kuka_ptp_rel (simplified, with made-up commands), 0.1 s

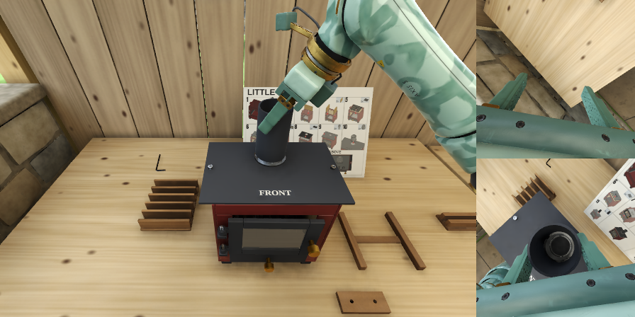R joints 90 25 -50 95 120 -119 -136, 556 -68 342, 26 42 -87, 86 -50 1, 65. L joints 63 86 -33 129 119 -121 17, 424 426 290, 37 19 -91, -80 -43 -42, 85. Torso joints 273. Base. Head 0 40. Camera 178 0 558, 76 0 -64, 0 -100 0

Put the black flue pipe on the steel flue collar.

R: PTP_REL {A1 -0.69, A2 0.10, A3 0.06, A4 0.28, A5 -0.63, A6 0.34, A7 -0.34}
R: GRIP(54.5)
L: PTP_REL {A1 0.04, A2 -0.10, A3 -0.01, A4 -0.03, A5 0.04, A6 -0.14, A7 0.09}
